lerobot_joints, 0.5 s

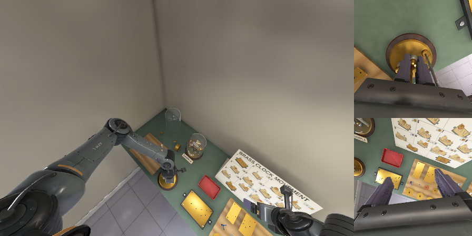R joints 88 62 -101 129 -70 -19 -46, 404 -248 347, 24 9 -97, 35 -94 0, 94. L joints 58 32 -113 94 -49 -29 -89, 327 159 65, 1 -2 -100, -83 -56 0, 17. Torso joints 743. Base. Camera 221 40 967, 49 32 -81, 55 -84 0
{"right_j1.pos": 88.4, "right_j2.pos": 62.3, "right_j3.pos": -101.2, "right_j4.pos": 129.4, "right_j5.pos": -69.6, "right_j6.pos": -19.2, "right_j7.pos": -46.5, "right_grip.pos": 100, "left_j1.pos": 58.0, "left_j2.pos": 31.9, "left_j3.pos": -113.4, "left_j4.pos": 94.1, "left_j5.pos": -48.7, "left_j6.pos": -29.5, "left_j7.pos": -89.4, "left_grip.pos": 18, "t1.pos": 743.3, "forward.pos": 0.0, "left.pos": 0.0, "turn_left.pos": 0.0}

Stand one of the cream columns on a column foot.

{"right_j1.pos": 88.4, "right_j2.pos": 62.3, "right_j3.pos": -101.2, "right_j4.pos": 129.4, "right_j5.pos": -69.6, "right_j6.pos": -19.2, "right_j7.pos": -46.5, "right_grip.pos": 100, "left_j1.pos": 63.4, "left_j2.pos": 36.2, "left_j3.pos": -110.4, "left_j4.pos": 105.2, "left_j5.pos": -57.7, "left_j6.pos": -29.9, "left_j7.pos": -82.1, "left_grip.pos": 28, "t1.pos": 743.2, "forward.pos": 0.0, "left.pos": 0.0, "turn_left.pos": 0.0}
